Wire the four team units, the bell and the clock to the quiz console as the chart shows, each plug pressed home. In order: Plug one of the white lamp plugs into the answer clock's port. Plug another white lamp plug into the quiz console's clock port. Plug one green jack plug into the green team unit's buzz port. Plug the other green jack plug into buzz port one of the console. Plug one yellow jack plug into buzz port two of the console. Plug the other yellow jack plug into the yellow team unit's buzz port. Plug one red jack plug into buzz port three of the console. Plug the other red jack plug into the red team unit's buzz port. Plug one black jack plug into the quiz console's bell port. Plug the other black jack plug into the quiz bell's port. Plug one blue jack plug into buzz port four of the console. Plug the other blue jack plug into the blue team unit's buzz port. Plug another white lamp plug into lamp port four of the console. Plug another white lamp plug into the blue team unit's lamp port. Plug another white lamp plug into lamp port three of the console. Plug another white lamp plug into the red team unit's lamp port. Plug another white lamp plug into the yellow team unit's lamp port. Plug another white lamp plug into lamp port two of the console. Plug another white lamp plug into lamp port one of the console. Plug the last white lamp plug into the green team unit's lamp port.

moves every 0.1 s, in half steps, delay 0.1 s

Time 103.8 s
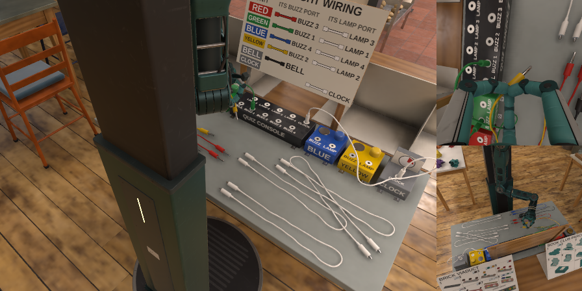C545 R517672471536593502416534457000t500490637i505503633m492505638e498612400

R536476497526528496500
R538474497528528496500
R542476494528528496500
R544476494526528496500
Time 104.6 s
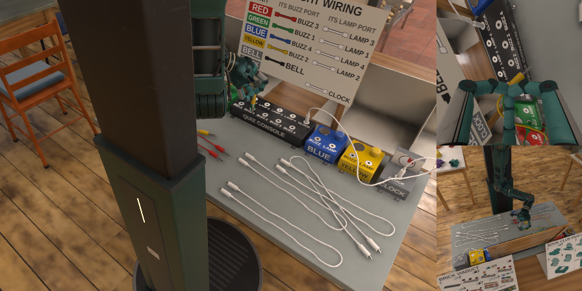C545 R535662470545587521410544509000t500490637i505503633m492505638e497611394

R537480507526528498500
R534482513528528500500
R532482516528526500500
R533482518528526500500
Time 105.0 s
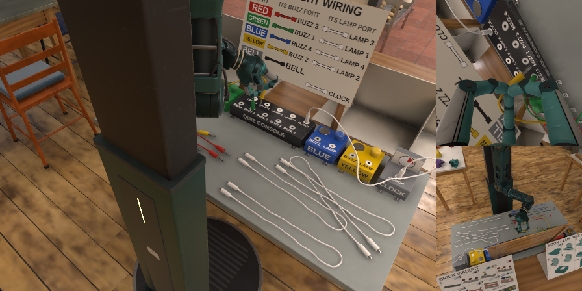C545 R543658472549582529415539535000t500490637i505503633m492505638e495612395

R526496515526524498500
R517522504521522493500
R509542493516520488500
R507548491514520488500
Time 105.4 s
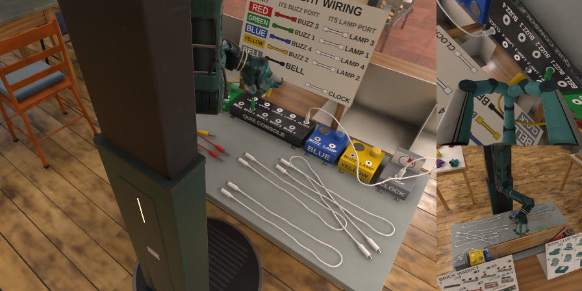C545 R548659474557575534423534555000t500490637i505503633m492505638e495612399

R503542494511514490500
R501530496505508495500
R500518498
R500508500
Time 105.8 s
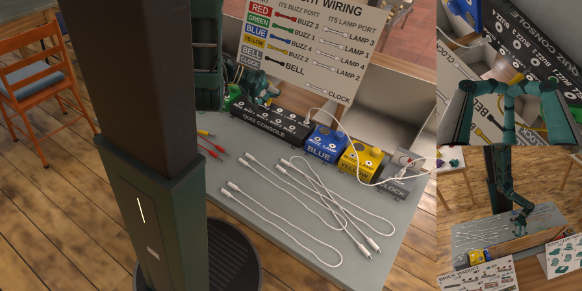C545 R549666473564569533431534563000t500490637i505503633m492505638e496612402

hold
R500500500
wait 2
R500504500
R500508500
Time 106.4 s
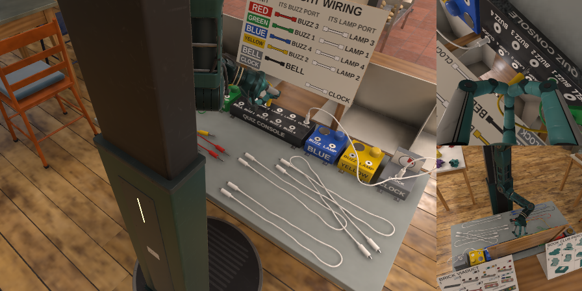C545 R549667473564569533430534563000t500490637i505503633m492505638e496612402

R500510502502500502500
R500510502
R500512502
R500512500
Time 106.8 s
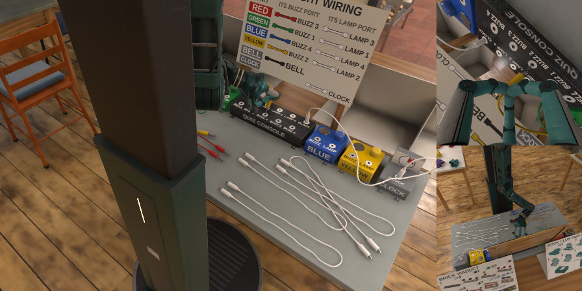C545 R549669473564569534430533564000t500490637i505503633m492505638e496612403

R498510498
R495508497
R494508497
R491508495
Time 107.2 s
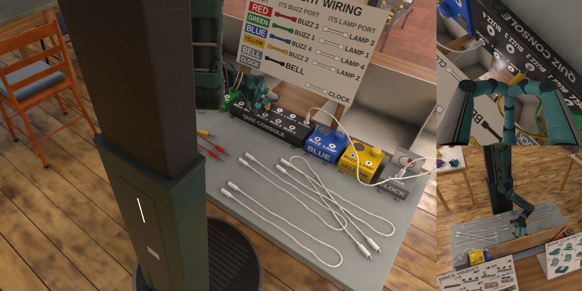C545 R548671473564569534430533564000t500490637i505503633m492505638e496612403

R491506495
R491506493
R491508495t500512492i492496493m516491487
R494512497t500511492i493496494m515491488
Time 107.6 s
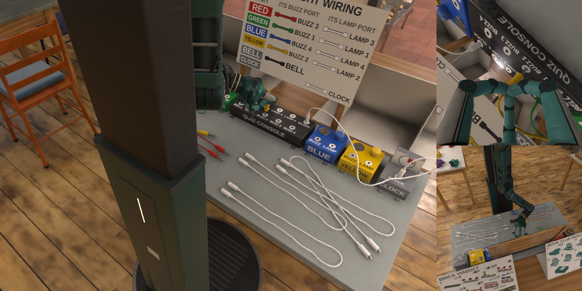C545 R546673472564569534430533564000t500490637i505503634m492505638e496612403

R498514498t500513490i491495491m517490485
R500516498t500515489i488493489m520489482
R500516500t500516487i486492487m522487480
R500516500t500518485i484491484m524486476
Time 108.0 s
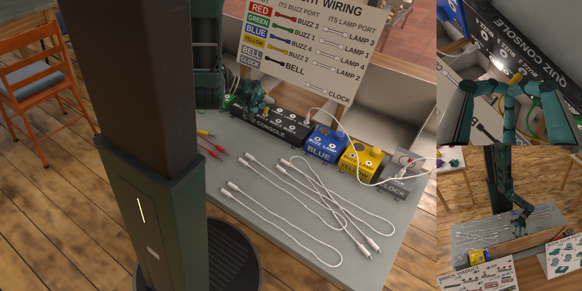C545 R546675472564569534430533564000t500490637i505503634m492505638e496612403

R500518498t500520484i483490482m525485474
R500520498
R500524498
R500522500
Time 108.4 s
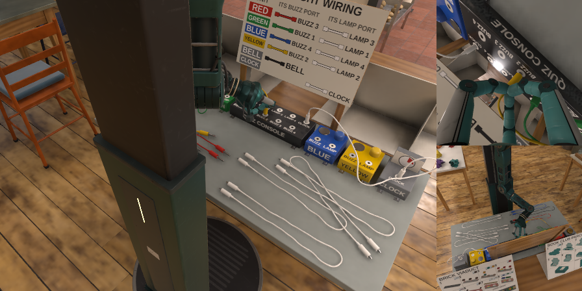C545 R546676472564569534430533564000t500491637i505503634m492505638e496612405

R500522498
R499518496
hold
hold
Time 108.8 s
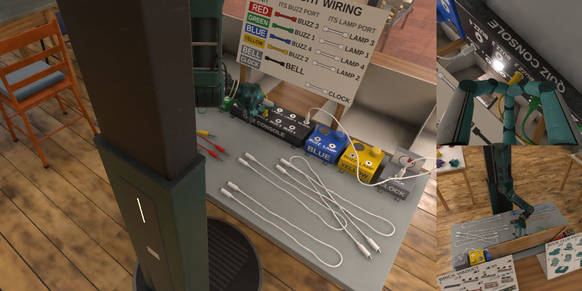C545 R546678472564568535431533564000t500491637i505503634m491505638e496612406

R500506498498500500500t500517485i485491484m523487477
R500498500500500500500t500507493i495497494m512493488
R500496500t500494498i507504501m497502497
R498492500t500490500i512507503m491505499
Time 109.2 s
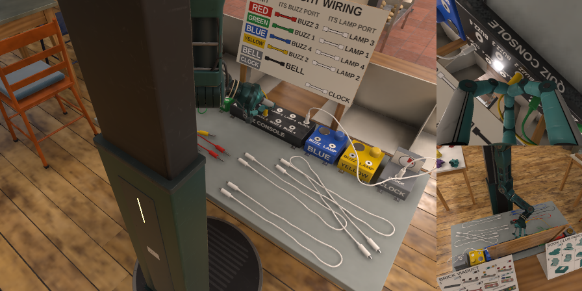C545 R546678472564568535431533564000t500490637i505503634m492505638e496612405

R487482494t500489500m490506499
R474474485t500493501m490506501
R461464479t500498500
R457458478498496500500m499500501
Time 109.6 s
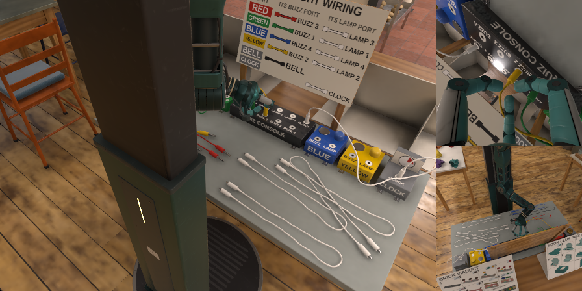C545 R542673470564568535431533564023t500479636i516509636m482510636e496612402

R457468482490488499500t500501500
R462484485482478499500m502499500
R464492487476472499500
R466494489476470499500
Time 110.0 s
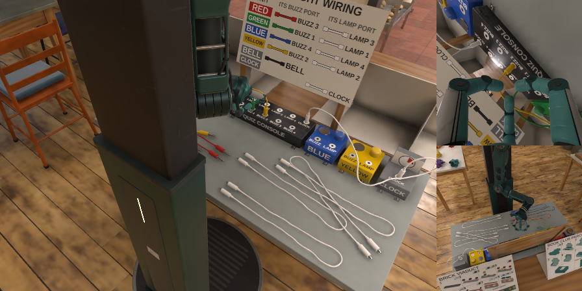C545 R533668466561571535425539553023t500480636i517510637m482510637e498612395

R468496490476470499500
R471500494476472499500
R473504496474472500500
R471506498474472500500
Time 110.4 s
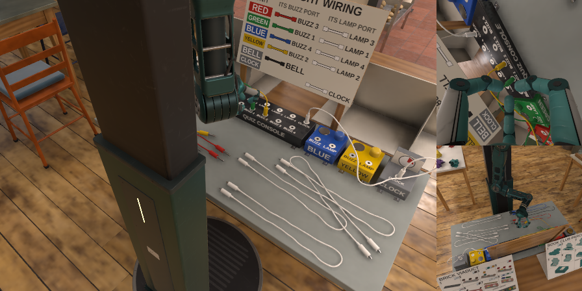C545 R526667464554577534416547529023t500480636i517510637m482510636e502611391

R472508500474472500500
R472510502476472499500
R474514502476472499500
R474516504474472500500
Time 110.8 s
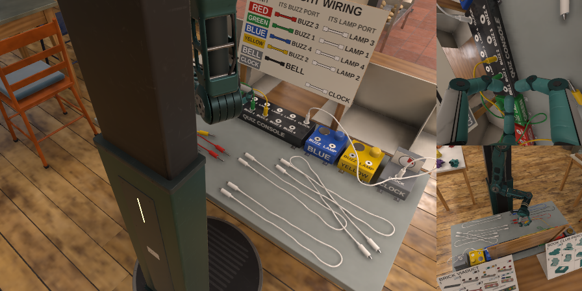C545 R520669464549582530414550502023t500480636i517510637m482510636e503610391

R472516504474472500500
R470514504474472500500
R470512504474472500500
R472512502476472499500
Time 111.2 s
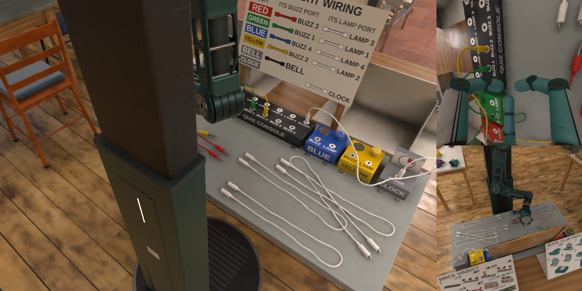C545 R514673465544587522416549475023t500480636i517510637m482510636e504611392

R472512500476472499500
R470510500476472499500
R470508500476472499500
R471508498476472499500
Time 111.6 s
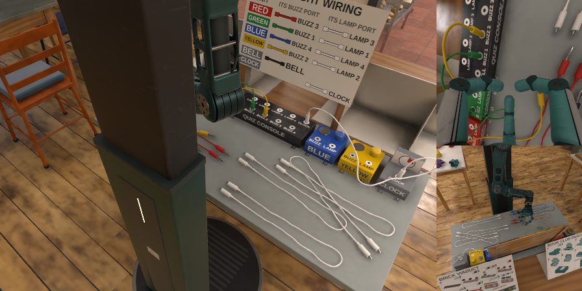C545 R508675465541590515424543451023t500480636i517510637m482510636e504611393

R471508496474470500500
R471508496476470499500
R471508496476472499500
R471508498476472499500
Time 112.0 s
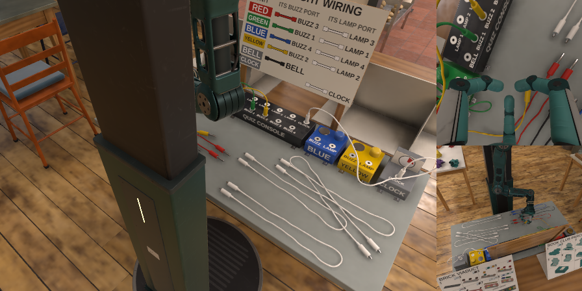C545 R502677463540591507438533429023t500480636i517510637m482510636e505611395

R469508498476472499500
R469510498476472499500
R470512500476470499500
R472512500476470499500
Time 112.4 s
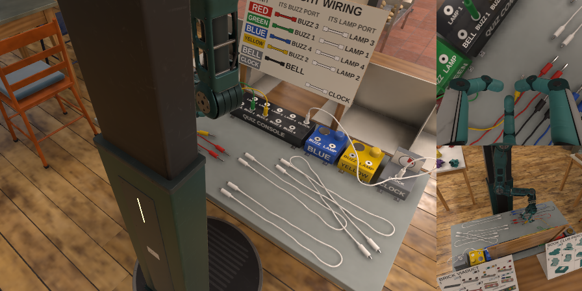C545 R496679463541591499454519413023t500480636i517510637m482510636e504611397

R470510500476472499500
R470510500476472499500
R472512500476470499500
R471512498476470499500
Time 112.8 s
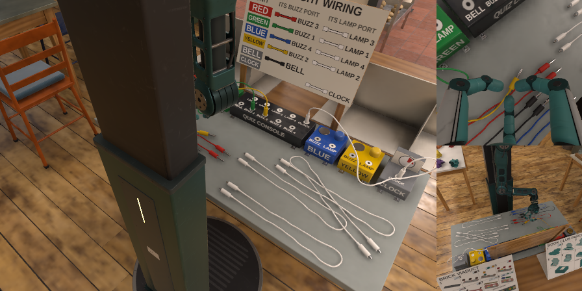C545 R490681463543590492474503403023t500480636i517510637m482510636e501612401

R471512496478472499500
R471510498478472501500
R471508496476470501500
R473506496478470499500
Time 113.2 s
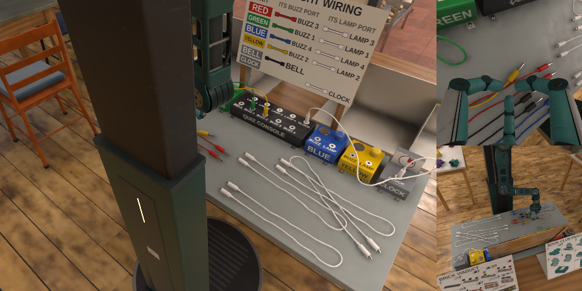C545 R484683462546588486495487401023t500480636i517510637m482510636e499612404

R477506497482476499500
R483506496486482500500
R490502499492490501500
R496502499
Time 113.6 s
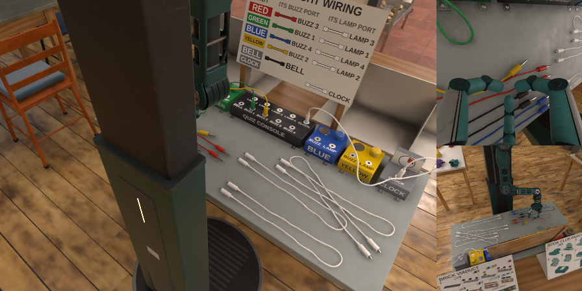C545 R480685461549585483511475404023t500480636i517510637m482510636e496612407

hold
hold
hold
R522524501
R543546502
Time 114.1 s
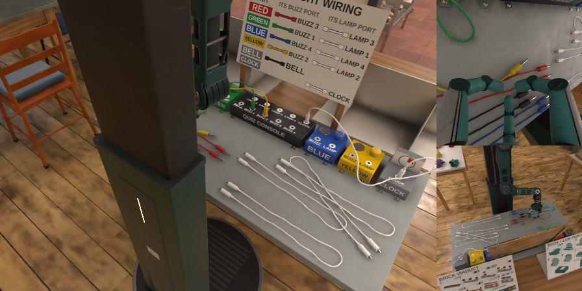C545 R479685461549586483512474404023t500480636i517510637m482510636e496612407

R544548498
R528536496
R515526494
R507520495
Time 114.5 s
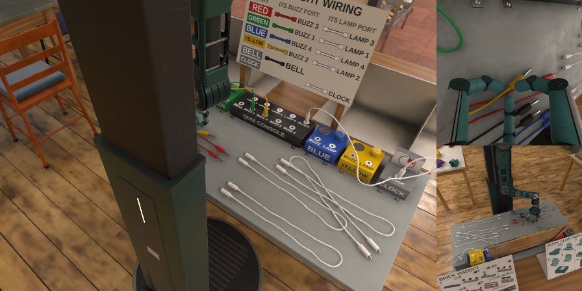C545 R487693461549585483511474404023t500480636i517510637m482510636e497612406

R504512497
hold
R501504494m500500502
R502504488
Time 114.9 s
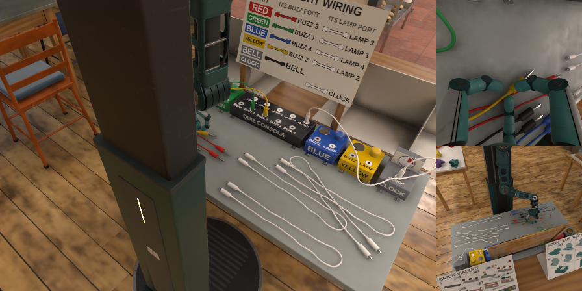C545 R488696460549586483512474404022t500480636i517510637m483510635e497612406

R502502488m499501503
R503502490
Rm496502504
hold
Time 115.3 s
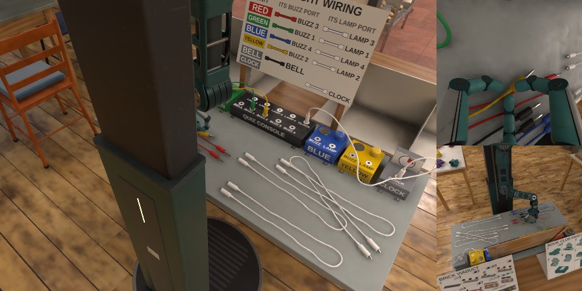C545 R487696459549586483512475404020t500481636i517510637m486508635e498612405

Rm495503504
R501502496m494503504
Rm494504504
Rm493504505
R503502495
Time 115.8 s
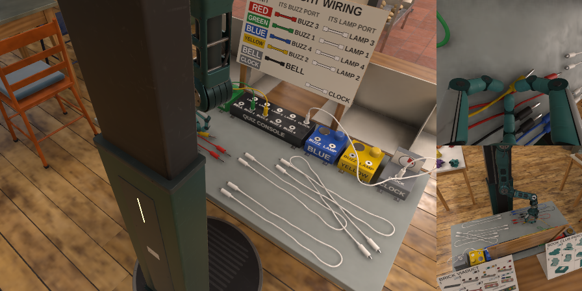C545 R487696458549586483511475404020t500480636i517510637m486508635e498612404

R505500491m492504505
R504502487
R505502489m492504504
R503504492
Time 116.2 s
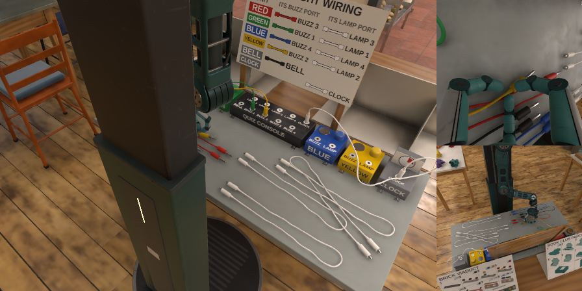C545 R488696457549586483512475404021t500480636i517510637m484509636e499612404

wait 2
Rm492504505
hold
Rt500503500i497499500m498501503
Rt500505500i496497500m503499501
Rt500505500m503498501
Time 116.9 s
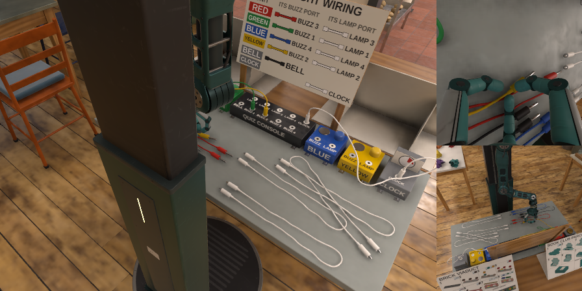C545 R488696457549586483512475404021t500481636i516510637m484509636e499612403

Rt500504500i495497500m503498501
Rt500504500i500500499m499500501
Rt500504500i501500500
Rt500504500
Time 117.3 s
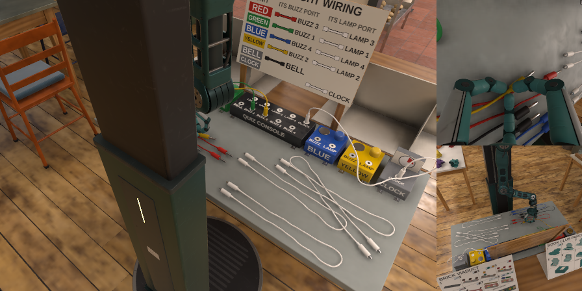C545 R488696457549586483512475404013t500488636i513508636m486508636e499612403

R502504500t500504500
Rt500504500
Rt500505500
Rt500505500
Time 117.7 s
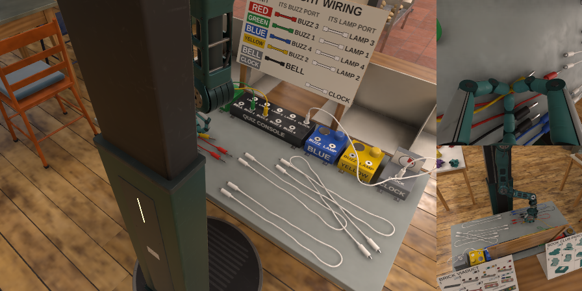C545 R488696456549586483512474404010t500492636i514508636m486508635e499612403

Rt500505500
Rt500503497i495497497m504498498
Rt500504496i493496497m506497498
Rt500504495i493496496m507496497
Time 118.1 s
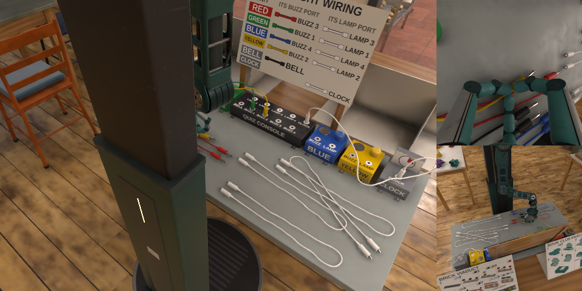C545 R488696457549586483512474404008t500496637i514508636m486508635e499612403

R502502500t500505496i494496498
Rt500506495i494497498m508496496
Rt500506495i495497498m508496496
Rt500507495i495497497m508495495
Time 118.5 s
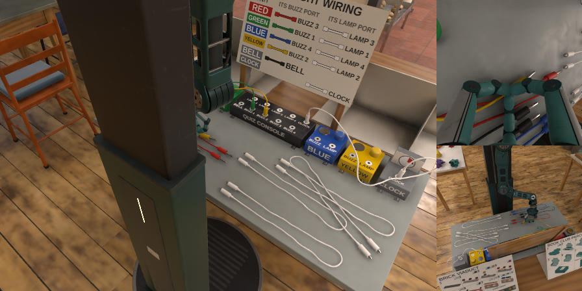C545 R488696457549586483512474404003t500495637i509505633m487507635e499612403

Rt500508494i494497496m509495494
Ri494496496m510494494
Rt500509493i493496495m511494493
hold
Rt500510492i492495494m512493492
R502500500
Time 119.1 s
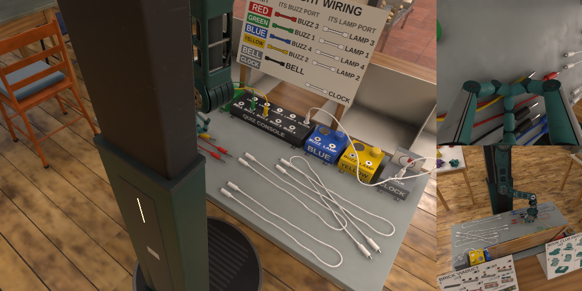C545 R488696457549586483512474404003t500495637i509505634m488507635e499612403

R502496500t500511491i490495493m513492490
R502490500
R500476500t500512490i489494491m514492489
R500468500t500513490i489493491m515491489
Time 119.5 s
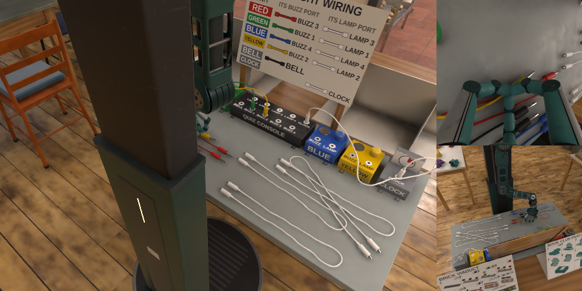C545 R488694456549586483511474404002t500495637i509505634m488507636e499612403

R500476500i488493490m516491488
R500490500t500514489m516491487
Rt500514488i487492489m517490486
hold
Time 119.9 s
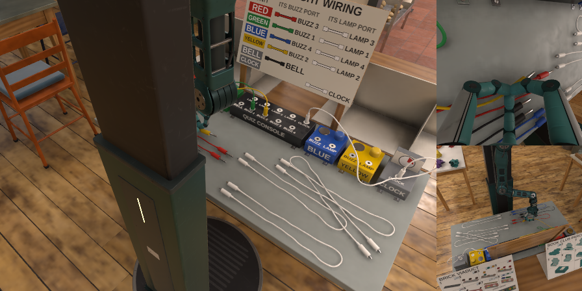C545 R488690456549586483511474404002t500496637i508505634m488507636e501612401

hold
hold
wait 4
R524502513
R548506526
